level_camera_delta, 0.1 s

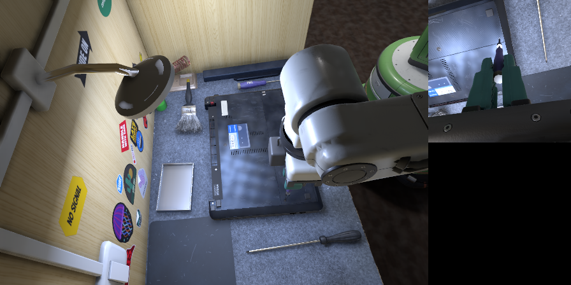R 89 453 204, 0 100 1, -1 1 -100, 13. Camera 1353, -9 84 53, 99 11 0

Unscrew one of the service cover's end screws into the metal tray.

R500502501500439500491
